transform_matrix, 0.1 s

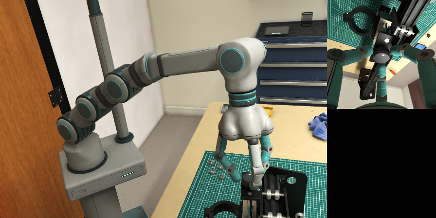R 688 335 352, 21 -7 -97, 73 67 11, 42, tips 0 -30 179, 27 15 179, -26 15 179. Camera 1172 -14 858, -84 28 -46, 38 91 -14
matrix: -0.645 0.734 0.211 0.688 0.739 0.670 -0.069 0.335 -0.192 0.112 -0.975 0.352; gripper: 0.042; thumb: 0.000 -0.030 0.179; index: 0.027 0.015 0.179; middle: -0.026 0.015 0.179

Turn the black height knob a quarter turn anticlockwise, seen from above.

matrix: -0.645 0.734 0.211 0.688 0.739 0.670 -0.069 0.335 -0.192 0.111 -0.975 0.352; gripper: 0.031; thumb: 0.000 -0.024 0.179; index: 0.022 0.013 0.179; middle: -0.021 0.013 0.179
